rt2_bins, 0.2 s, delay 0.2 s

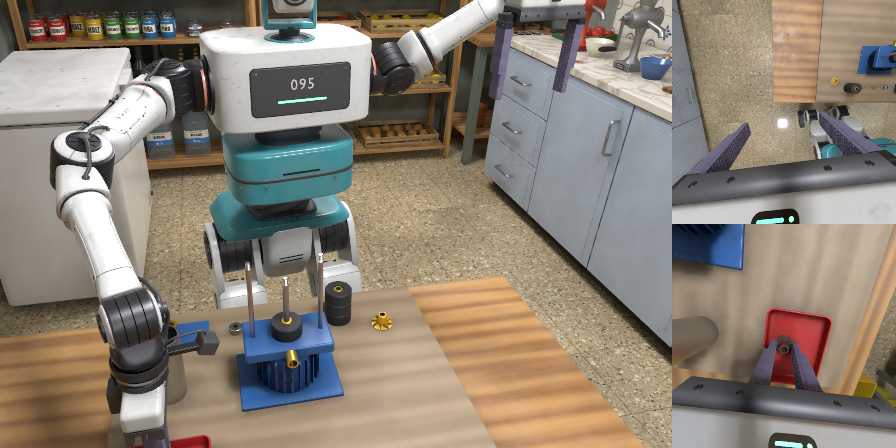R 602 -364 40, 0 0 -100, 99 -14 0, 28. L 379 347 448, 0 0 -100, 0 -100 0, 128. Base. Camera 1165 -334 732, -80 32 -50, 36 93 2

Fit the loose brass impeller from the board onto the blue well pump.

0 128 128 141 128 128 128 200 128 128 128 128 128 128 0 128 128 128
